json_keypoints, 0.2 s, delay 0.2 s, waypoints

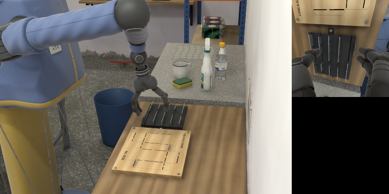R 531 106 69, 19 4 -98, -97 -16 -19, 112, tips 0 -71 177, 15 64 178, -15 63 178. Base. Camera 1135 -1424 936, -34 83 -44, 93 36 -4
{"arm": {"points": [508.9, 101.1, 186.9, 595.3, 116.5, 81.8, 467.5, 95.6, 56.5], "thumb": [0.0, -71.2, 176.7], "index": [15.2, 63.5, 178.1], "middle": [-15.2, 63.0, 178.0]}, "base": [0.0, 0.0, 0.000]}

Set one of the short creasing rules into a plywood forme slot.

{"arm": {"points": [500.5, 99.5, 186.7, 579.6, 113.7, 80.7, 468.5, 95.5, 57.6], "thumb": [0.0, -63.2, 176.7], "index": [15.2, 51.5, 178.1], "middle": [-15.2, 51.0, 178.0]}, "base": [0.0, 0.3, 0.000]}
